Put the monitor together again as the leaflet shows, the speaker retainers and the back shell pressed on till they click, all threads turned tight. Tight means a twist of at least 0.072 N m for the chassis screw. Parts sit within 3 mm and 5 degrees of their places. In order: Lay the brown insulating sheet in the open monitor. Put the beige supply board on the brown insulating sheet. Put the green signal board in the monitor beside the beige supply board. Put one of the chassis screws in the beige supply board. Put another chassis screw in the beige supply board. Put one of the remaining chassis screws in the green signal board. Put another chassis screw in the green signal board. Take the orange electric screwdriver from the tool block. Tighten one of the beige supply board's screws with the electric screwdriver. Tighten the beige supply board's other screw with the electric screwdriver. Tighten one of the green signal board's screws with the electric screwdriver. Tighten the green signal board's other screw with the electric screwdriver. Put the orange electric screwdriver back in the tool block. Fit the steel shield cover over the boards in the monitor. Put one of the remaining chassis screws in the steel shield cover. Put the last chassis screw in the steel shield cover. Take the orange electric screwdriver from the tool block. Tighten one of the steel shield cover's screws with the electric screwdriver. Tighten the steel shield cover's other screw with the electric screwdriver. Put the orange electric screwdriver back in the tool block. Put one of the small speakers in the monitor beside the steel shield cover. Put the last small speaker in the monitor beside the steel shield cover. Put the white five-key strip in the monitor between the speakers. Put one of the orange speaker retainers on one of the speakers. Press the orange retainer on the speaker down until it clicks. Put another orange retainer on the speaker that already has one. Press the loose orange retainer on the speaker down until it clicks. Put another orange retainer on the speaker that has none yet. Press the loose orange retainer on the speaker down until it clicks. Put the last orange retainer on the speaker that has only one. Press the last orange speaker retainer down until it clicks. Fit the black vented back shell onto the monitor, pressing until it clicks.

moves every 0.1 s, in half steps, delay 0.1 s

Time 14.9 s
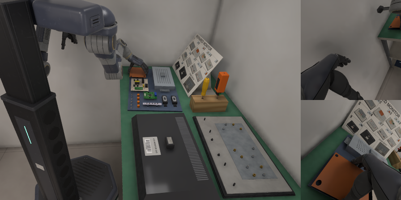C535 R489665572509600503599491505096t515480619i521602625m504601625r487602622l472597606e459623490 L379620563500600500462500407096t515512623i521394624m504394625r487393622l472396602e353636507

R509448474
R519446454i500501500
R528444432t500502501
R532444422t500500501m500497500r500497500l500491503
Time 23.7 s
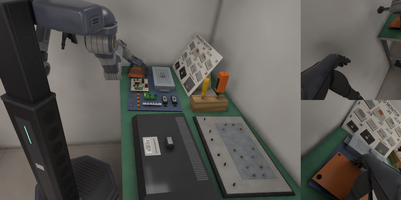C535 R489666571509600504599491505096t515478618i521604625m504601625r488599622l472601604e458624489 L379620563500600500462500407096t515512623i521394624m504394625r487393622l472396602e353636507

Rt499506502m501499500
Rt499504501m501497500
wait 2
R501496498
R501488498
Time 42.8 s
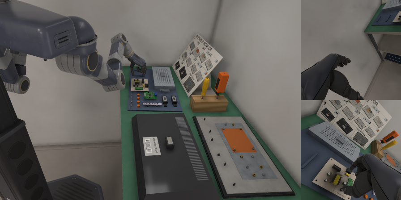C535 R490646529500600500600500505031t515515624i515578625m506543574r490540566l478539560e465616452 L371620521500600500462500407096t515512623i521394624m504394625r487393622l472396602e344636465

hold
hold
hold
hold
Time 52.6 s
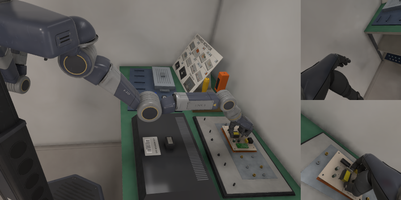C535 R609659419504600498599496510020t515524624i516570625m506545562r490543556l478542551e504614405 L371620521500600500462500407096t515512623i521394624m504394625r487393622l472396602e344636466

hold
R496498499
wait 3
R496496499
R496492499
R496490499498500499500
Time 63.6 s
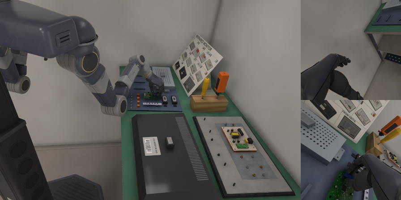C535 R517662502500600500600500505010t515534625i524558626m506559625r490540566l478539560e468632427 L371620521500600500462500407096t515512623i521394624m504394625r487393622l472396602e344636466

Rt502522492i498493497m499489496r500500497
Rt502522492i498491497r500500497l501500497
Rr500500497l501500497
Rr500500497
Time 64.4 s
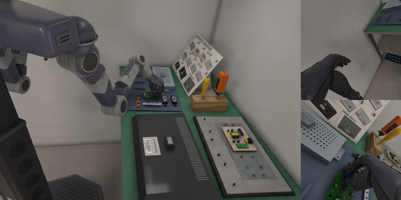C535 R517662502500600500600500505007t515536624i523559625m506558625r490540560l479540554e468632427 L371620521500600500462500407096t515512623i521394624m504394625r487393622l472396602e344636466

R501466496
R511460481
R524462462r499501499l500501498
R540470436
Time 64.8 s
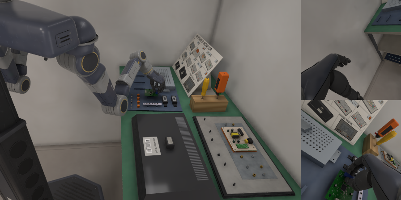C535 R519655499500600500600500505007t516536624i523559625m506558625r490541558l479541553e469631428 L371620521500600500462500407096t515512623i521394624m504394625r487393622l472396602e344636466

R553478417500502500500
R560482409r500501499
R560484409500502500500
R559484411
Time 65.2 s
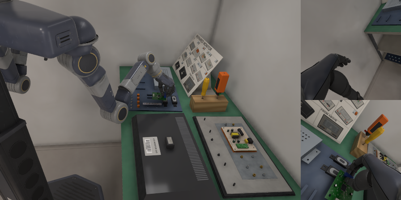C535 R530651482500600500600500504007t516537624i523559625m506558625r490542557l478541551e469634420 L371620521500600500462500407096t515512623i521394624m504394625r487393622l472396602e344636466

R559484411500502500500
R558482408
R557482410
R557482410498502499500
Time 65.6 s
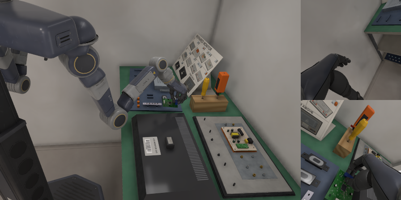C535 R543647462500600500600500503007t516537624i523559625m506558625r490542556l478541551e469636414 L371620521500600500462500407096t515512623i521394624m504394625r487393622l472396602e344636466

R557482410
R556484414
R551484421501502498500e523494483
R538488439
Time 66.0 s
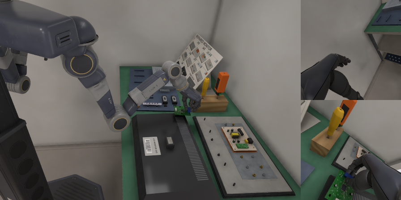C535 R556644443500600500600500502007t516537624i523559625m506558625r490542556l478541551e472635411 L371620521500600500462500407096t515512623i521394624m504394625r487393622l472396602e344636466

R525492460
R511496481
hold
hold
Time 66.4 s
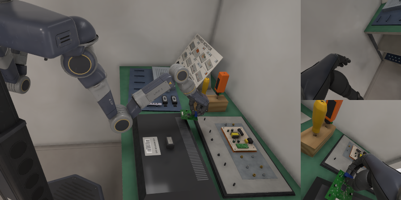C535 R561643436500600500600500502007t516537624i523559625m506558625r490542556l478541551e476634409 L371620521500600500462500407096t515512623i521394624m504394625r487393622l472396602e344636466

hold
Rt501519493m499488494r500501499
hold
R496498501
hold
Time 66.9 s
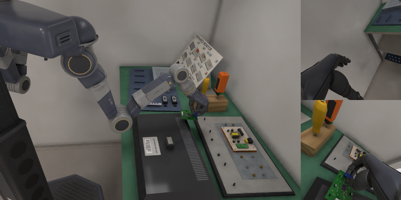C535 R561643436500600500600500502007t516536624i523559625m506557625r490543556l478541551e475634409 L371620521500600500462500407096t515512623i521394624m504394625r487393622l472396602e344636466

hold
hold
B501496504
B503484513
B505471525
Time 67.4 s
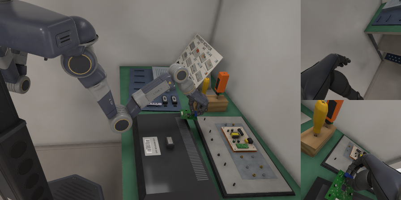C535 R561642437500600500600500502007t516536624i523559625m506557625r490543556l478541551e476634409 L371620520500600500462500407096t515512623i521394624m504394625r487393622l472396602e344636465

B506464530
R510506495501500503500 B506467527
B503480516
hold
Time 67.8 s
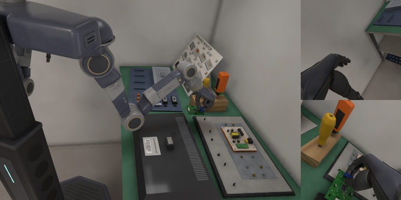C535 R572643447500600500600500510007t516536624i523559625m506557625r490543556l478541551e488634413 L377619516499600500470500405096t515512623i521394624m504394625r487393622l472396602e353636459

hold
R485488501
hold
hold
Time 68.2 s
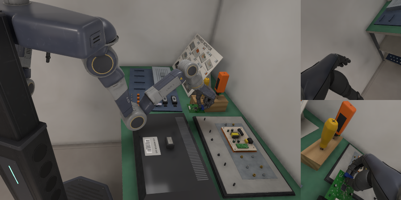C535 R570642449501600500599499511007t516536624i523559625m506557625r490543556l478541551e489634413 L374620516500600500471500404096t515512623i521394624m504394625r487393622l472396602e353636458

hold
hold
hold
hold
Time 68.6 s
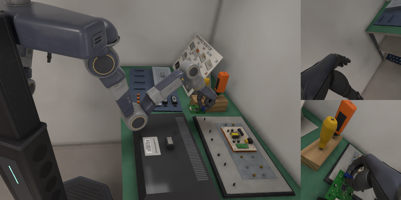C535 R572643449500600500599500511007t516536624i523559625m506557625r490543556l478541551e490634413 L376620515500600500471500404096t515512623i521394624m504394625r487393622l472396602e354636458

R499498497
R509500486
R520498473
R535498455
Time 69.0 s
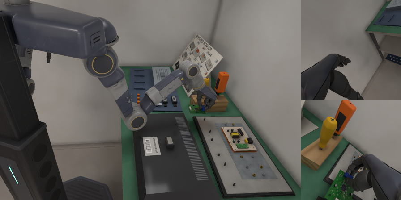C535 R573643448500600500599500511007t516536624i523559625m506557625r490543556l478541551e490634413 L376620515500600500471500404096t515512623i521394624m504394625r487393622l472396602e354636458

R548498436
R556498425500502500500
R560498420
R563498418
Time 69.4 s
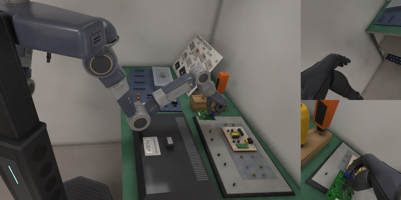C535 R583642436500600500599500510007t516536624i523559625m506557625r490543556l478541551e495632411 L376620515500600500471500404096t515512623i521394624m504394625r487393622l472396602e354636458

R563498418
R562498420501502498500
R560498420
R560500420
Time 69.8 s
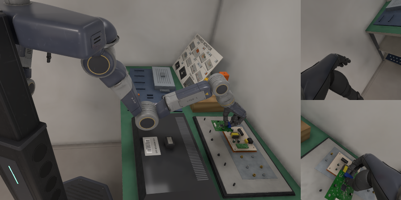C535 R597643418499600500600501510007t516536624i523559625m506557625r490543556l478541551e504628408 L376620515500600500471500404096t515512623i521394624m504394625r487393622l472396602e354636458

R562506420
R562516422498502499500
R559526423
R549538433501502498500
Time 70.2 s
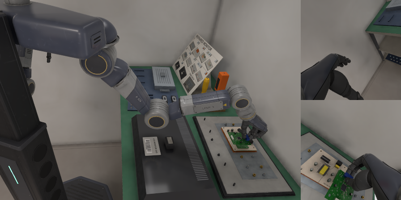C535 R611645401499600500600501509007t516536624i523559625m506557625r490543556l478541551e514620402 L376620515500600500471500404096t515512623i521394624m504394625r487393622l472396602e354636458

R541544444
R529538461499502497500
R517526476
R506514489
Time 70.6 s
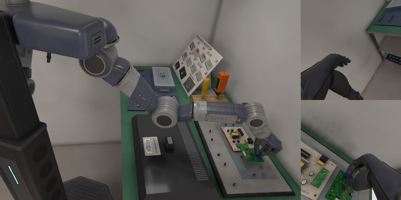C535 R621654389499600500600501508007t516536624i523559625m506557625r490543556l478541551e520613397 L376620515500600500471500404096t515512623i521394624m504394625r487393622l472396602e354636458

hold
hold
hold
R498500499
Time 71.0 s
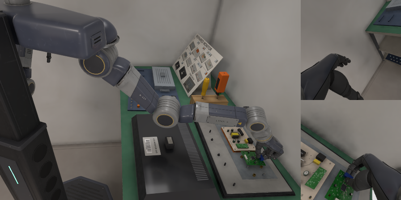C535 R622656388500600500600500508007t516536624i523559625m506557625r490543556l478541551e520613396 L376620515500600500471500404096t515512623i521394624m504394625r487393622l472396602e354636458

R498500499501498498500t500518494m499488494
R496500499503496499500
R496502499502496501500
R498502499502496501500t501520493i499493497
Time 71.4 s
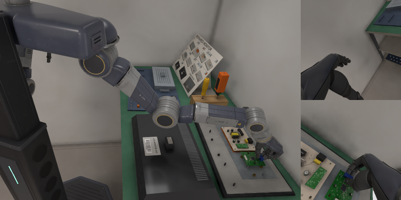C535 R622656388501600501600499509007t515536625i523558625m506557625r490543556l478541551e520613396 L376620515500600500471500404096t515512623i521394624m504394625r487393622l472396602e354636458

R499500497
R497500497501496498500
R496502499
R498502499502496501500
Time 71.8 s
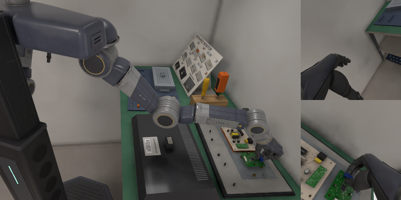C535 R622657388501600502599499512007t516536625i523558625m506557625r490543556l478541551e520613396 L376620515500600500471500404096t515512623i521394624m504394625r487393622l472396602e354636458

R498502499502496501500
R498504499
R496508501
R498508499
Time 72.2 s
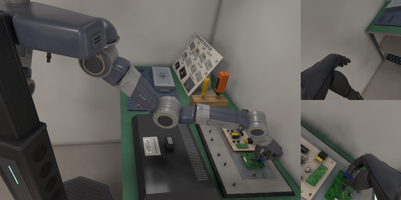C535 R622658388500600502599499514007t516536625i523558625m506557625r490543556l478541551e521612395 L376620515500600500471500404096t515512623i521394624m504394625r487393622l472396602e354636458

R498508499
hold
hold
Rt500515495i499494498m499491495
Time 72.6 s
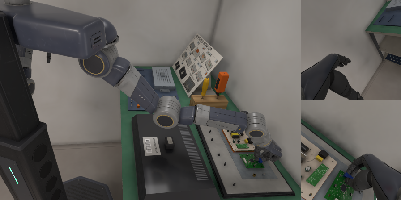C535 R622660388500600502599499514007t516536625i523558625m506557625r490543556l478541551e521612395 L376620515500600500471500404096t515512623i521394624m504394625r487393622l472396602e354636458

Rt500505499i500498500m500497499
Rt500499500i500501500m500501500
Rt500498500i500502500m500502500
Rt500497500i500503500m500503500
Rt500495500i500504500m500504500
Rt500491500i500507500m500507500r500499504l500500503
Rt499490499i500504500r500499503l500499503
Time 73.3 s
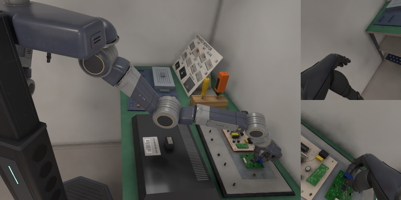C535 R622660388500600502599499514013t516534625i523562625m506561625r490543556l478541551e521612395 L376620515500600500471500404096t515512623i521394624m504394625r487393622l472396602e354636458

Rt499491499r500498507l501498506
Rr500499504l500499504
R496496499l500500503
R496482499t500498501r500500502l500500502
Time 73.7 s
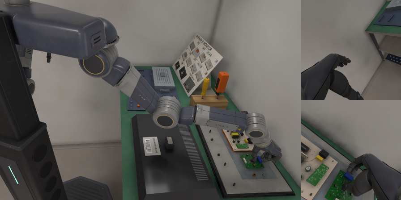C535 R622660388500600502599499514027t515525623i523566625m506566625r490541562l479540556e520612395 L376620515500600500471500404096t515512623i521394624m504394625r487393622l472396602e354636458

R498464499t500501501r500500502
R500444500t500504501r500500502
R498434499r500500502l500500501
R499440497
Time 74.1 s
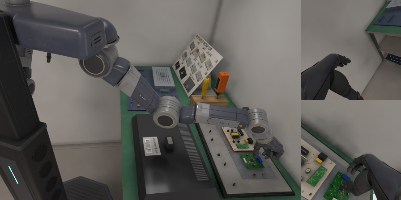C535 R622653388501600502599499514027t515524624i523566625m506566625r490541564l478540558e521612395 L376620515500600500471500404096t515512623i521394624m504394625r487393622l472396602e354636458

R499454497
R499474497l501500501
R496490499
hold
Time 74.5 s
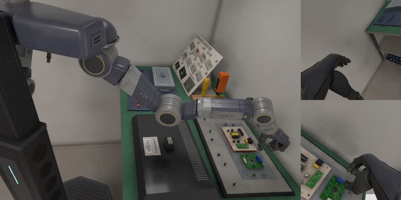C535 R622644388501600502599499514025t515527625i523566625m506566625r490541565l478540559e522610395 L376620515500600500471500404096t515512623i521394624m504394625r487393622l472396602e354636458

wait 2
Rt500499500i500502501m500499500
Rt500491501i499512502m499492494
Rt500477502i497526502m499479476
Rt500468500i494532499m500478460
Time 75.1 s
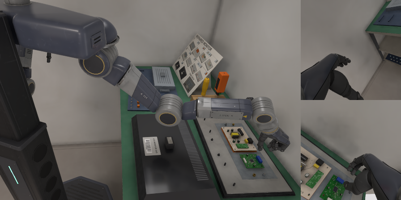C535 R622644388500600502599499514030t515522625i523573627m506561622r490541566l479540559e522610395 L376620515500600500471500404096t515512623i521394624m504394625r487393622l472396602e354636458

Rt500470497i493527496m501487459
Rm501498477
Ri497506498m500499491
Rm500500495
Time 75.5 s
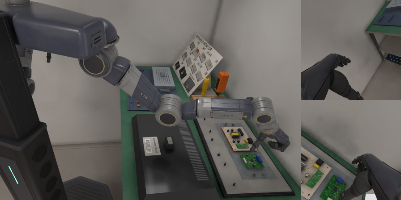C535 R622644388500600502599499514070t515490624i516605624m506543578r490541566l479540559e522610395 L376620515500600500471500404096t515512623i521394624m504394625r487393622l472396602e354636458

Rm500500496
hold
R492498506500498500500t500508502i500492502
R478498514t500511501i500489501
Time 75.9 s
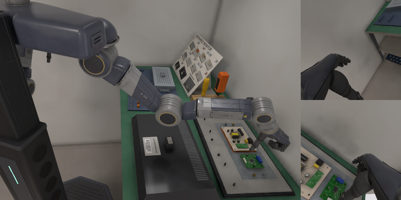C535 R622644388500600502599499514071t515488623i515605624m506543574r490541566l479540560e522610395 L376620515500600500471500404096t515512623i521394624m504394625r487393622l472396602e354636458

R460498530500496500500t500512501i500488501
R441498547500494500500t500510498i500488494
R425498561500492500500t500509493i500487487e446558521
R417498566500490500500t501511486i501487483e440556519
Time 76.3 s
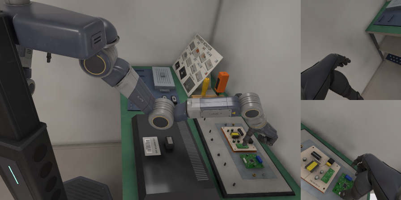C535 R612644396501600502598499518048t515503624i515588623m506543574r490541566l479540560e517617399 L376620515500600500471500404096t515512623i521394624m504394625r487393622l472396602e354636458

R414500569500490500500t501511484i501490488
R414500569500490500500t501511488i501490494
R414500569501490503500t501513494i501490499
R414498569501490503500i502488500
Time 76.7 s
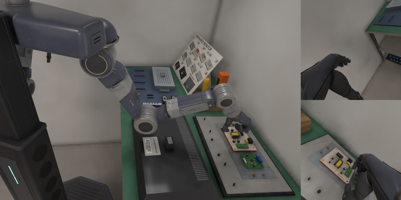C535 R594644411502600501597498525026t516517607i516573608m506543574r490541566l479540560e503629403 L376620515500600500471500404096t515512623i521394624m504394625r487393622l472396602e354636458

R414498569499490502500t501510499i501493500
R414498569499490502500i501495500
R414498569502492501500t501505500i500497500
R414500569502492501500t500500501i500499500
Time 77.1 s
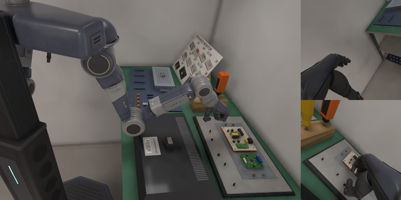C535 R575644426501600501595499531010t517529606i518564608m506543574r490541566l479540560e490635406 L376620515500600500471500404096t515512623i521394624m504394625r487393622l472396602e354636458

R414500569499490502500t500499499i501494498m500500499r500500499l500500499
R414500569499490502500t500502500i500499500m500501500r500499500l500499500
R416500570499490502500t500502499i500497499
R416498568499490502500t501507498i501495498m500500497r500500498l500500498
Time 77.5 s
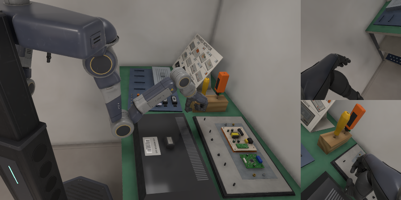C535 R557644441501600501593499538007t517530606i518560607m506544574r490540565l479539559e478639406 L376620515500600500471500404096t515512623i521394624m504394625r487393622l472396602e354636458

R416498568500492500500t500500499i499500500m500500501r500500501l500501500
R415500567502492501500t500500501i500502501m500500501r500500501l500500501
R415500567502490501500i499504502
R416502568499490502500t500500501
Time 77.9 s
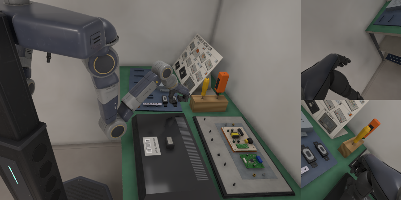C535 R538644457501600501590499544005t518532606i518560607m506544574r490540566l479539559e469640405 L376620515500600500471500404096t515512623i521394624m504394625r487393622l472396602e354636458

R416506568499490502500
R416508568500490500500
R416510568500490500500
R416514568499492502500
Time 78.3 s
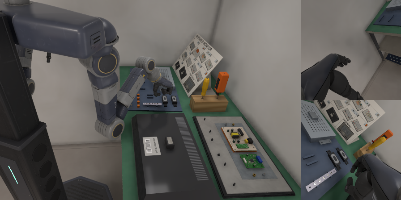C535 R520645472501600501587499550006t518532606i518561608m506544574r490540566l478539560e467641403 L376620515500600500471500404096t515512623i521394624m504394625r487393622l472396602e354636458

R417516566499492502500
R419516567500490500500
R419518567500490500500e521496524
R417518566502490501500
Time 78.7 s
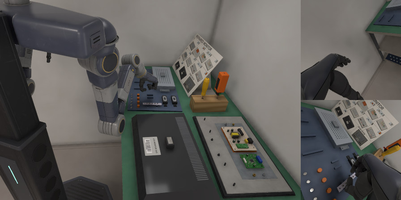C535 R502649487501600500583500556006t518532606i518561608m506544574r490540566l478539560e468640406 L376620515500600500471500404096t515512623i521394624m504394625r487393622l472396602e354636458

R420518563502492501500
R423518562499492502500
R441520547499492502500
R468528525
